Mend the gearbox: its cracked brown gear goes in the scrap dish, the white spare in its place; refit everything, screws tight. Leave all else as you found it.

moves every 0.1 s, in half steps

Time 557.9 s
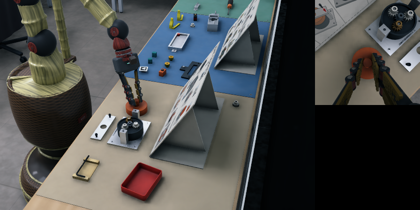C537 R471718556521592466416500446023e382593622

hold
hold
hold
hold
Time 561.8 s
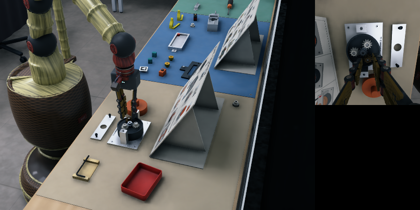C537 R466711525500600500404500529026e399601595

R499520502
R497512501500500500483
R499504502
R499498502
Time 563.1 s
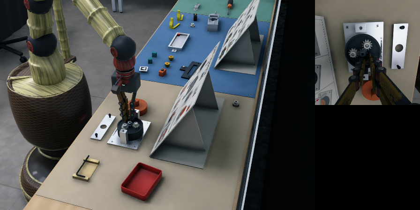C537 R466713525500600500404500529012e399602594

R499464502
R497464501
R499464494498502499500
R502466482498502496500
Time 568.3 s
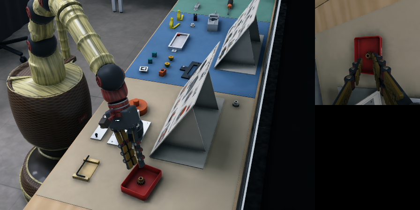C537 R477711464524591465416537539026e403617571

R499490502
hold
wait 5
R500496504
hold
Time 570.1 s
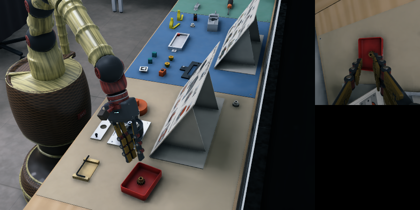C537 R477703464524591465416537539026e403609572

R501442503e505462496
R498448503e506462494
R499450502e506462494
R498452503e506464494
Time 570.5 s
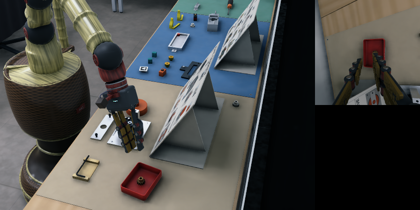C537 R477692464524591465416537539026e403599572

R501452503e506466494
R500454504e506466494
R498454503e506466494
R498454503e506466494
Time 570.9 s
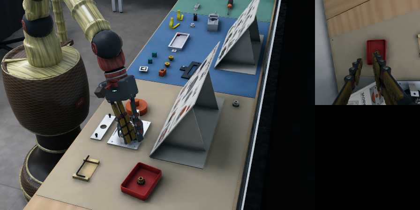C537 R477683464524591465416537539026e403590572

R499456502e507468493
R501452503e507466493
R499454502e506466494
R498454503e506466494
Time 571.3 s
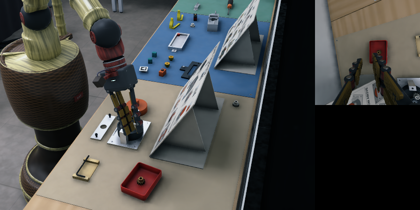C537 R477676463524591465416537539026e403582572

R498454503e506468494
R500454504e508468495
R501456503e509468494
R498456503e507468493
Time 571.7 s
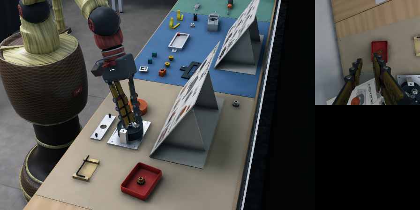C537 R477667464524591465416537539026e403573572

R499458502e507468493
R498456503e506468494
R500456504e509468494
R500454504e508468495
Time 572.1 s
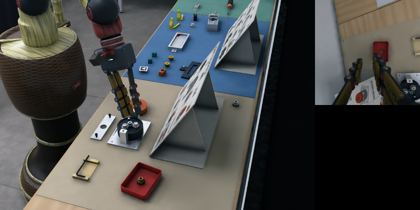C537 R477658464524591465416537539026e403565572

R498456503e507470493
R499458502e507472493
R499458502e507472493
R500460504e509472494
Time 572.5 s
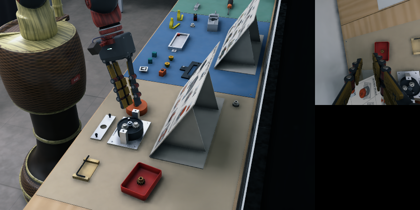C537 R477650463524591465416537539026e403557572

R500468504e509474494
R498478503e510482492
hold
R498494503
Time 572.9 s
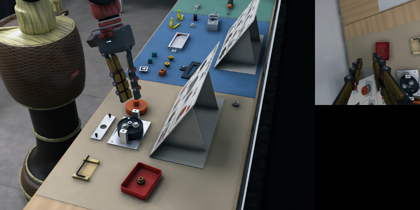C537 R477646463524591465416537539026e403551572

hold
hold
hold
hold
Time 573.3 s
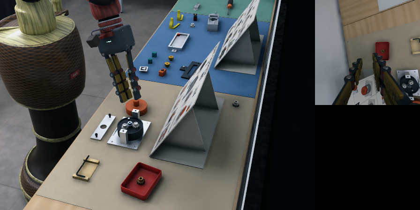C537 R477646464524591465416537539026e403551572

B503500500
B509500500
B516500500
B522500500
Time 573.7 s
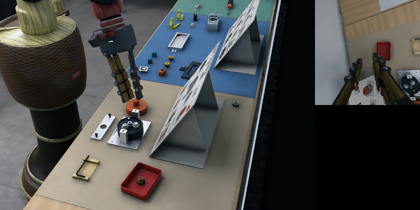C537 R478645463524590465416537539026e406552570

B528500500
B532500500
B534500500
B534500500
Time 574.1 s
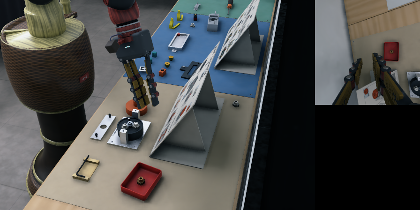C537 R491646456524591465416537539026e417552564

B533500500
B530500501
B525500501
B518500500
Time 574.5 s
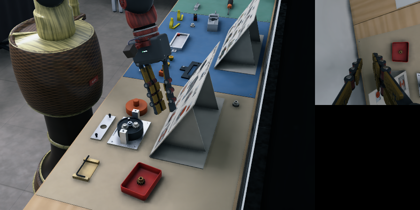C537 R502646450524591465415537538026e427551558

B511500500
hold
hold
hold
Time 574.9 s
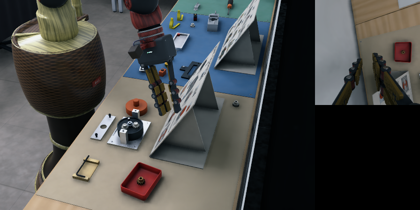C537 R503645449524591465416537538026e430551557

hold
hold
R516498527502498501500
R531498556506498502500
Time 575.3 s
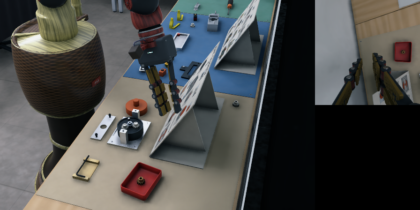C537 R504646450524591466415537538026e430551557

R551498590509496504500
R563500612512494503500
R573502623512494503500
R573504623514494504500
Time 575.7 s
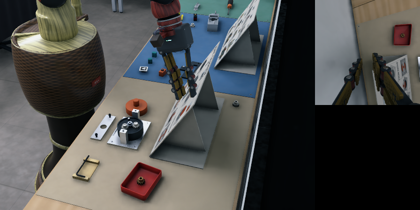C537 R517647471523594473413532538026e435548565

R572504621515494507500
R571504622515494507500
R571504622513494506500
R571502622513494506500
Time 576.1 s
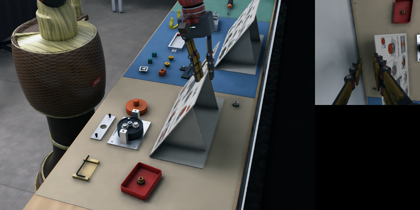C537 R532648495519597482410525537026e442548573

R571502622512494508500
R573504623513494509500
R572504621512494510500
R570506619511494509500
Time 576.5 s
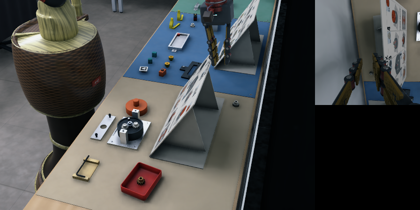C537 R547650520513599491408516535026e451551580

R570504619509494508500
R569508621508494510500
R569518618508494510500
R567534610508494510500
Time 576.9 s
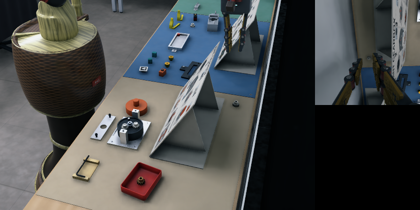C537 R563652545506600496406507532026e463557588

R555564595506496509500
R544590576505496508500
R527616551
R513628528502498501500
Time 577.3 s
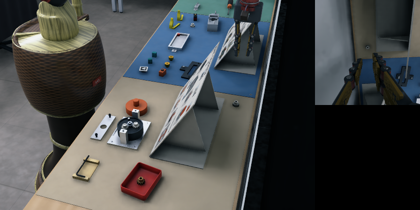C537 R573670561500600499404500530026e475570593

R501636510
R497636501501500498500
R495634497
R495622497
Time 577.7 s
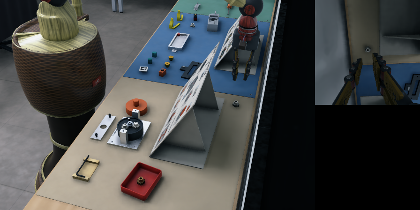C537 R574694563499600500404499529026e482584592

R495600497
R495574497
R495548497
R494532498
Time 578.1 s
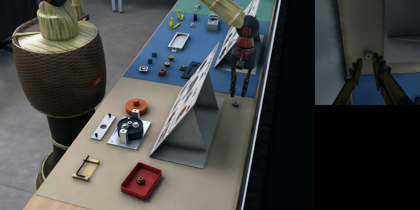C537 R574715563499600500404499529026e485593590

R497514498
hold
hold
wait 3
R495496497
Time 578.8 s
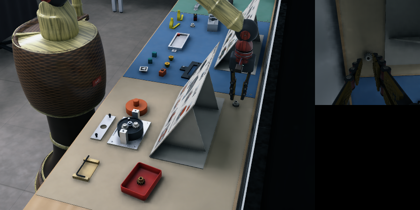C537 R574718563500600500404500529026e486595590

hold
hold
hold
R497502501500512500500
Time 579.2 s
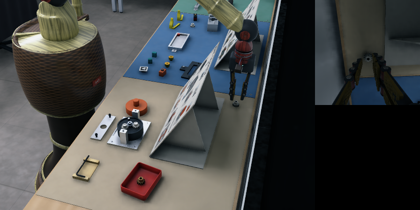C537 R573718562500600500404500529026e486595590

R497510501500524500500
R496518500500522500500
R496522500500512500500
R496520500
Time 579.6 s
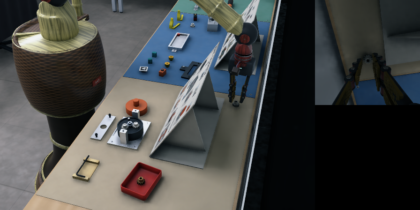C537 R573722562500600500409500541026e486597590

R497512501501502498483
R498504499
hold
hold
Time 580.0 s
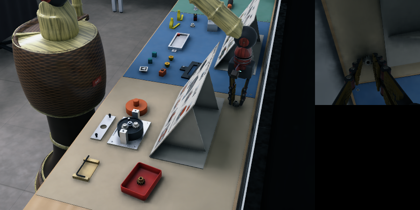C537 R573724562500600500409500542026e487599589

hold
hold
hold
hold
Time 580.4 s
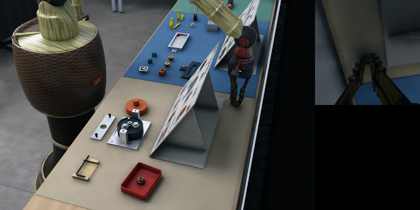C537 R573724562500600500409500542013e487599589

hold
R497496501500500500496
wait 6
R496484500
R496472500
R498456499
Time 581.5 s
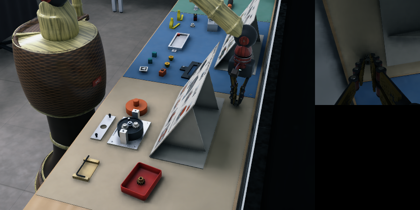C537 R573722562500600500409500542013e486597590

R497446501
R497422501
R496400500
R498380499
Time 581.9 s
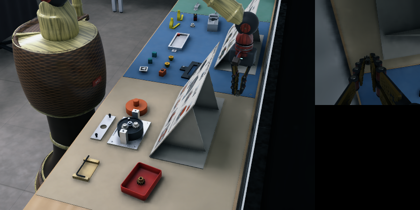C537 R574707562501600500409501542013e483588591

R496374500
R497370501
R498368499
R495370497
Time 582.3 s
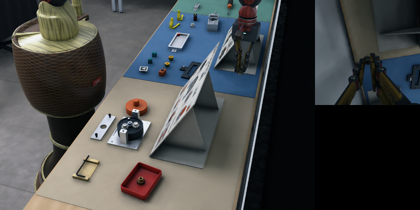C537 R573682562501600500409501542013e478575592

R488372492
R475376484500498500500
R458384473
R433404459500496500500
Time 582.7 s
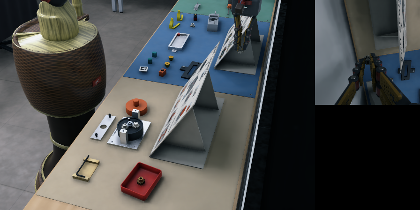C537 R570660560501600500409501542013e470563593

R414424444501496503500
R401452436501496503500
R395470430501496503500
R393484430499494502500
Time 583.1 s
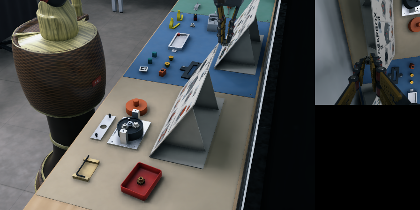C537 R550647547501600500408501539013e456550589

R393484430500494500500
R392484432
R393486430499496502500
R393486430499494502500
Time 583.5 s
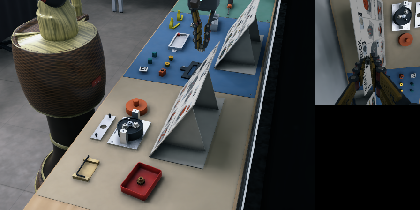C537 R529644533501600500407501535013e442542586

R393486430501494503500
R393486430499496502500
R394486431499496502500
R404488438499496502500
